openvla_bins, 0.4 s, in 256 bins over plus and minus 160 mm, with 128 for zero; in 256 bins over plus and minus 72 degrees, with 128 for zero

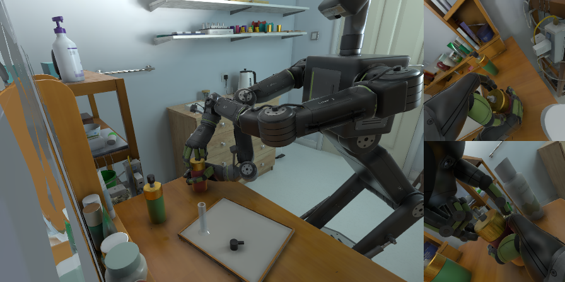R -86 141 834, -87 40 -30, -44 -33 84, 10, tips 15 32 122, 21 63 124, 5 50 123, -12 56 120, -27 72 109. L -54 76 826, 5 92 40, 65 -33 68, 63, tips 15 -8 125, 24 -86 126, 6 -86 126, -10 -40 66, -21 -39 60. Base. Camera 510, -5 -92 -39

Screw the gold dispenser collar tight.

128 128 128 128 128 128 0 128 128 128 128 128 128 128 128 128 128 128 128 128 128 128 128 128 128 128 126 127 161 128 127 128 128 130 128 128 130 128 128 128 128 128 128 128 128 128 128
